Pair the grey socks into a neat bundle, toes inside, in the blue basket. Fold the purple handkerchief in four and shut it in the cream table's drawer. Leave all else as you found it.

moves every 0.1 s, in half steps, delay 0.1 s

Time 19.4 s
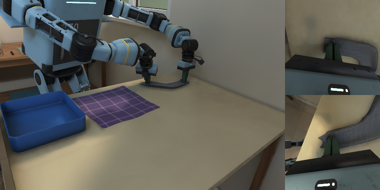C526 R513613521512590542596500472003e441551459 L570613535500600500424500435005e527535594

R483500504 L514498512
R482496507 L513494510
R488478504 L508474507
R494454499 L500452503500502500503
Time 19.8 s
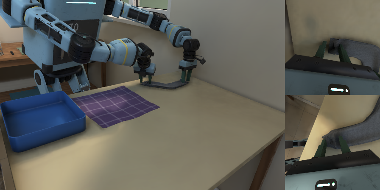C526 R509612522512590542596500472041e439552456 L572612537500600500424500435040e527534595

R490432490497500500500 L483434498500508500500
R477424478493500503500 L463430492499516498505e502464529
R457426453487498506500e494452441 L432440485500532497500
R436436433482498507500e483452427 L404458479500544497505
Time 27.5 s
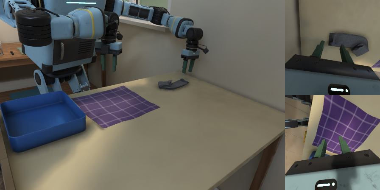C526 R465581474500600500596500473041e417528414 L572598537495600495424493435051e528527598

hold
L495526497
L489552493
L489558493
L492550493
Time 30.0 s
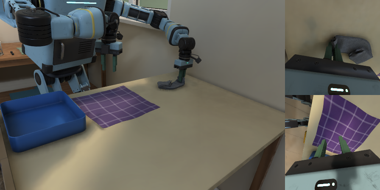C526 R466581474500600500596500473041e417528414 L563609530501600500421501438006e528531595

L459460481515520478500
L453472476514522476500
L452478475514524476500
L453490476513524477490
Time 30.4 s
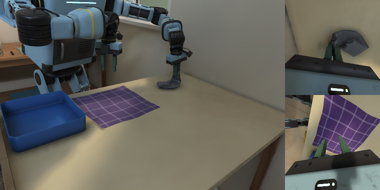C526 R465581474500600500596500473041e416528414 L555600526519598510416521451006e529527594

L454502478509524480500
L457514478508524481500
L458522480506524482500
L458526480506524482500e499514470
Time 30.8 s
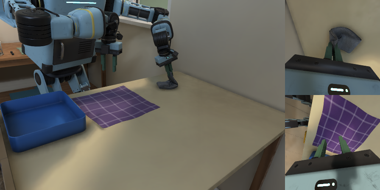C526 R465581474500600500596500473041e417528414 L545600521537592512413539469006e529528588

L461528480505522483500e499514467
L468524482503520485500
L476518489503516488500
L485508494
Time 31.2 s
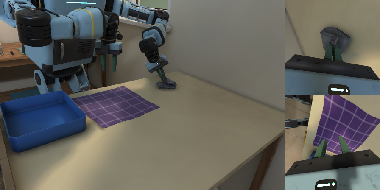C526 R465581474500600500596500473041e417528414 L536605516550586508415551485006e529531581

hold
L500502500
hold
L500500500500500500525
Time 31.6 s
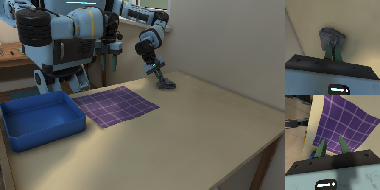C526 R465581474500600500596500473041e417528414 L534606515553585507416553488005e529533580

L500498500
L500496500
hold
hold
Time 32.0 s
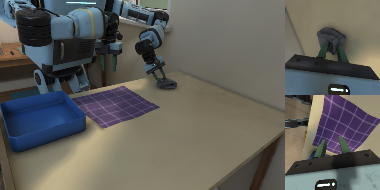C526 R465581474500600500596500473041e417528414 L534606515553585507416553488030e529532580

L490504497498500514500
L478510497497500531500
L462510497496500534500
L451506496497500528500
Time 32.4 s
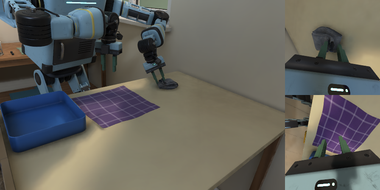C526 R465581474500600500596500473041e417528414 L531607515540591505409540487030e529532582

L449486494498500520500
L458464492499500511500
L468446495499500506500e505472496
L475436497
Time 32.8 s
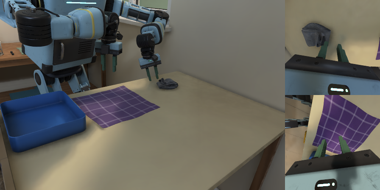C526 R465581474500600500596500473041e417528414 L521602514528596504405528487030e529532583

L486454498
L496484501
L500498500
hold
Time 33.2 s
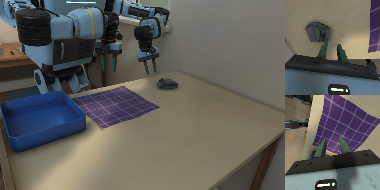C526 R465581474500600500596500473041e416528414 L518594513527596504405528487030e530527582

hold
B501499492
B503495477
B504491460
B506489447
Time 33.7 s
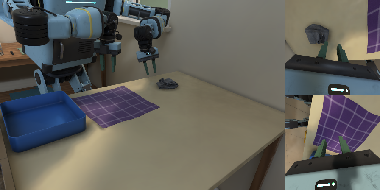C526 R462581470500600500595500468041e408528411 L517594507527596502404528491030e532527571

B507487440
B506487440
B505489448
B504492461
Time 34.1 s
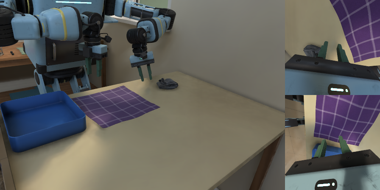C526 R450581455500600500589500454041e389528406 L509595483528596498404528506030e535527548

B503496479
hold
hold
hold
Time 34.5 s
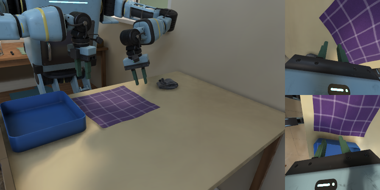C526 R443581449500600500585500447041e379528405 L504594472527596496405528514030e535527535

hold
hold
hold
hold
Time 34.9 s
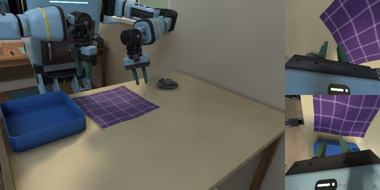C526 R443581449500600500585500447041e379528405 L505594473527596496405528514030e535527536

hold
L515500520503516502514
L531500542508534506536
L546498560513548509500
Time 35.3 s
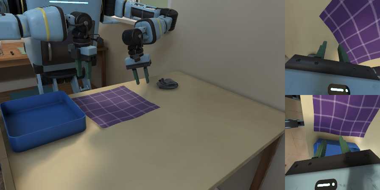C526 R443581449500600500585500447041e379528405 L507594476526596496406526522044e535527538

L555498571514558512534
L558498578514564512500
L558500578514566512518
L559500576511566513500
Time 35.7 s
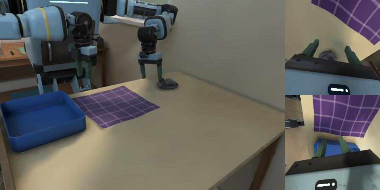C526 R443581449500600500585500447041e379528405 L519594491516599496424515563092e538522560

L559498576509564511508
L558498578509564511500
L557498575508564513504
L548498564505556511500
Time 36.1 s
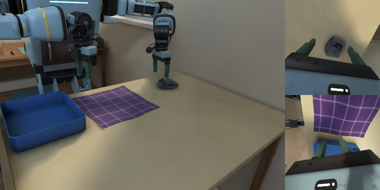C526 R443581449500600500585500447041e379528405 L531594509505600498462504592110e535519582

L538498549504542508500
L522500528502524504500
hold
hold
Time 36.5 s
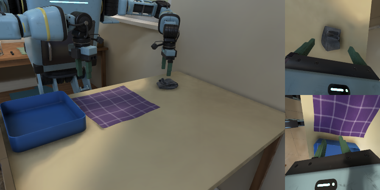C526 R443581449500600500585500447041e379528405 L538594518500600499487501599110e531517591

hold
hold
L512528496
L522556493
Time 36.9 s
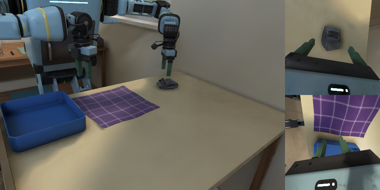C526 R443581449500600500585500447041e379528405 L538594518500600499487501599110e531517592

L518564496e511508471
L508558499e509508474
L503552500
L500550500
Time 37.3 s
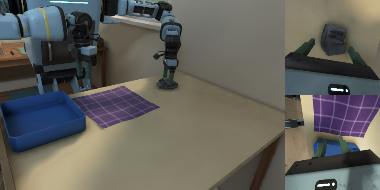C526 R443581449500600500585500447041e379528405 L541609517500600500487500599110e533520585

L500534500
L500516500500500500460
L500506500500500500460
L500506500500500500460
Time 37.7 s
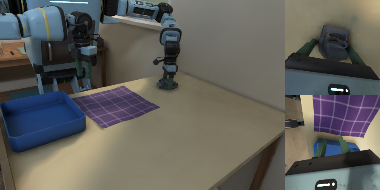C526 R443581449500600500585500447041e379528405 L542614517500600500487500599096e534521584

L500504500500500500460
L500502500500500500490
L499502502500500500490
L500500500500500500490
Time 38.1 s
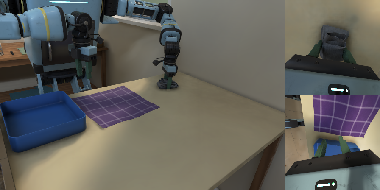C526 R443581449500600500585500447041e379528405 L542615517500600500487500599064e534522583

L500498500500500500490
L500500500500500500490
L500500500500500500490
L500500500500500500490
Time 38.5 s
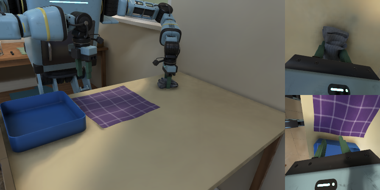C526 R443581449500600500585500447041e379528405 L541615517500600500487500599041e534522583

L500500500500500500490
L500500500500500500490
hold
hold
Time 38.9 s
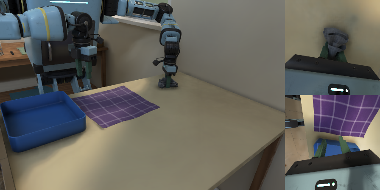C526 R443581449500600500585500447041e379528405 L541615517500600500487500599023e534522583

R500492468 L497470498500498500500
R503482433 L493436495499494502500
R502472404 L491408491498492503500
R502466386 L485396490498492506500
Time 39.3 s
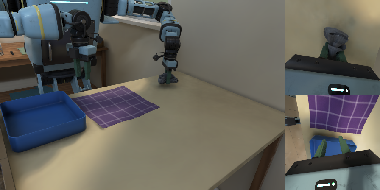C526 R443578440500600500585500448041e376526404 L541605516499600499484501599023e533520586

R504464377 L472404480498492506500
R505464376 L459424468499492504500
R505466376 L441450456499492504500
R503464375498500499500e491470496 L425472444498492506500e518494451
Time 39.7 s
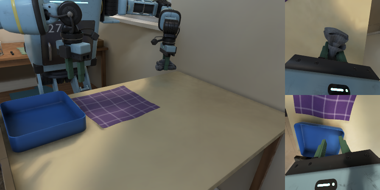C526 R444570409499600501585501447041e368520401 L531585509495600497477502597023e533516587

R503466375e501470498 L413490436498490506500e521496432
R505466379e513474502 L407498431498490506500e521500419
R504470397498500499500 L403502429498492506500
R502476421 L403502429498492506500
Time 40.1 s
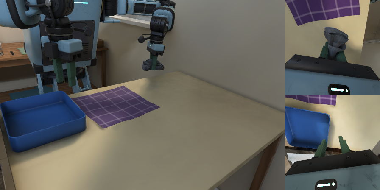C526 R445563386500600501585501448041e369515401 L514584496492600495471503596023e537516575

R501488457 L403502429498490506500
L404502427498490506500e499508391
L403502429498492506500e492506391
L403500429497492505500e482510391
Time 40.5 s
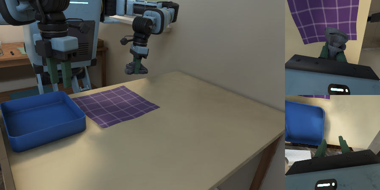C526 R445561378500600501585500448041e372513402 L490584478488599493464502593023e538518546

L403500429497492505500e475512394
R500502500 L404502427498490506500e466512392
L404502427498490506500e458514397
L404500427497492505500e450514401
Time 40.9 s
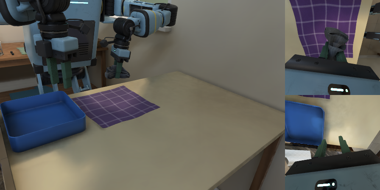C526 R445561378500600500585500448041e372513402 L469585461484598491457502590023e530521521

L403500429497492505500e444512406
L403502429498492506500e436512410
L403502429498492506500e431512417
L403502429497490505500e425512422
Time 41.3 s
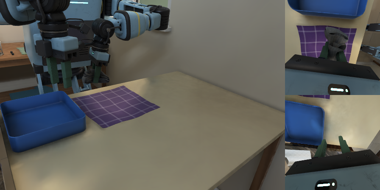C526 R445561378500600500585500448041e372513402 L447585445481598488452501588023e516524501

L404500427497490505500e421512429
L404498427497492505500e416510435
L404502427497492505500e411512442
L406502428495492507500e408510450
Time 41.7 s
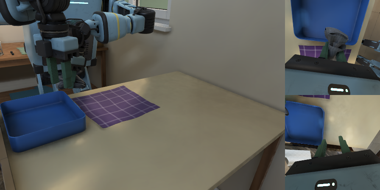C526 R445561378500600500585500448041e372514402 L429585431479597486446500584023e502525489

L421500439497492505500
L441500456498494503500
L469502475
hold
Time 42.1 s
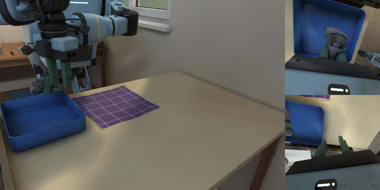C526 R445561378500600500585500448041e372513402 L413586419476596484442500582023e484527480

hold
hold
hold
hold
L500506500
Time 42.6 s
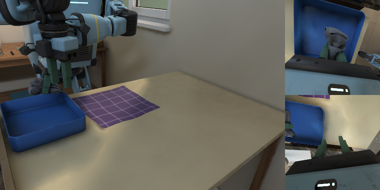C526 R445561378500600500585500448041e372513402 L413586419476596483442500582023e483527479

L498534499
L497566498
L493576495
L490570493e479532502
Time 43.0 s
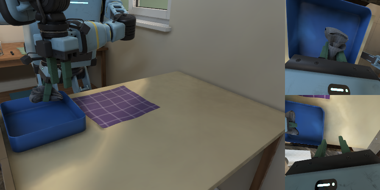C526 R445561378500600500585500448041e372513402 L412595418476596483442500582023e482532480

L487564491e473528500
L485556490e470528501
L489544492e474524501
L492532494e482516502
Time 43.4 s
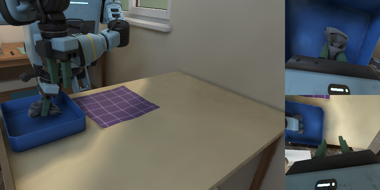C526 R445561378500600500585500448041e372514402 L409609416476596483442500582023e475539480

L495516497e490508503
L498504499
hold
hold
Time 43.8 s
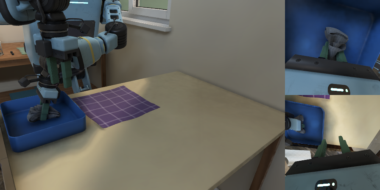C526 R445561378500600500585500448041e372513402 L409612416476596483442500582023e473541480

L500496500500498500540
L500494500500498500540
L500496500500500500540
L500498500500500500540
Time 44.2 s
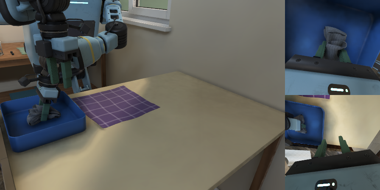C526 R445561378500600500585500448041e372513402 L409611416477596483442500581047e473541480

hold
L502496501
L505478503
L510454507
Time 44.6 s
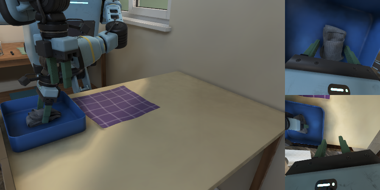C526 R445561378500600500585500448041e372513402 L409610416477596483442500581080e473541480

L517430510
L525420513500504500497
L537426517500512497500e548454505
L555442519499524494493e554456511
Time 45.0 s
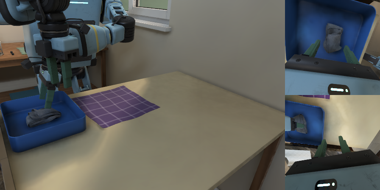C526 R445561378500600500585500448041e372513402 L413595419476596483444501583077e481534480

L581466521500542490500e560470518
L603486521499556487492e566482527
L615498521498562486500e567484533
R502498504 L618500520496566485492
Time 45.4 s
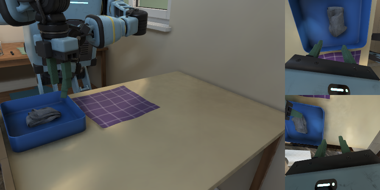C526 R445561378500600500585500448041e372513402 L436588424481598490481507598062e498526486

R504510530502490501500 L619502523497568483500
R506520561504480501500 L620502524499568484493
R508528589506472502500 L620504521499568484500
R511534609507466500500 L618508520497568483497e547482538
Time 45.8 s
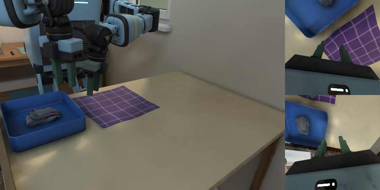C526 R446564387500600502590501456041e371515402 L459588429488599495526508596047e508524493

R513536617509462501500 L617516519499568484500e542486537
R510536617509462501500 L611524520500566486500e535496534
R510538617509462501500 L593532517503556490500e525504527
R511536616509462501503 L568530511503544492500
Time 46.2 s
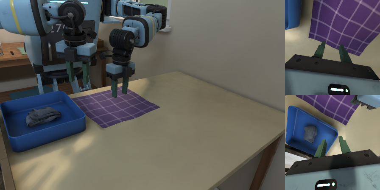C526 R448572413498600507599504483041e372521402 L484593433497600498570503572044e517522501

R511536616510462503500e538522512 L535520505502526497500
R509536615509462501500e543520516 L512506501501508498500
R509536615509462501500
R511536616509462501500
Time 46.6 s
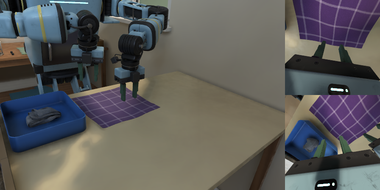C526 R451580438493599512599505513044e380526405 L491596434500600500580500560044e519523504

R511536616509462501500
R509538615509462501500
R511540613510464500500
R510542607510464500500
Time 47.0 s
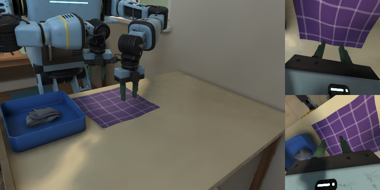C526 R453588464488598516591504542044e392533412 L491596434500600500580500560044e519523504

R508538592508470499500e547526541
R507532569507478497500e534518532
R503518537504488498500
hold
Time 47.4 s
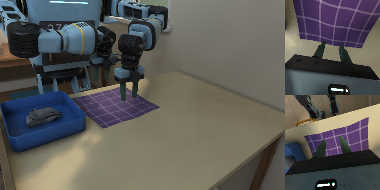C526 R454595482485597519580501559044e403539421 L491596434500600500580500560044e519523504

hold
hold
R502532497 L501528498
R503562495 L502556497
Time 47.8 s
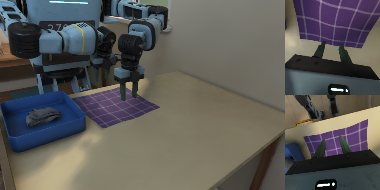C526 R455596483486597519580500560044e403540422 L491596434500600500580500560044e519523504

R502570494 L502566497
R502560494 L502556494
R500552497 L500550497
R500542500 L501542498
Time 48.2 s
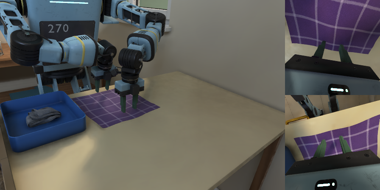C526 R455611482485597519580500560044e402546424 L491610433500600501580500560044e516530502

R500526500 L500526500
R500512500500500500460 L500512500498500499460
R500514500500500500490 L500508500498500499460
R500516500500500500490 L500510500500500500490
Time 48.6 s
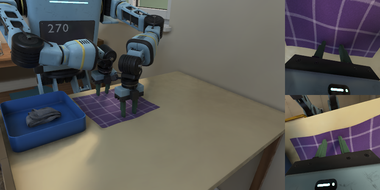C526 R455614482485597519580500560025e402549425 L491615433500600499580500560029e515534502

R498516499500500500490 L502510501502500501490
R497516498502500501490 L502510501502500501490
R497516498502500501492 L502510501500500500490
R500516497500502500492 L502510501500500500491
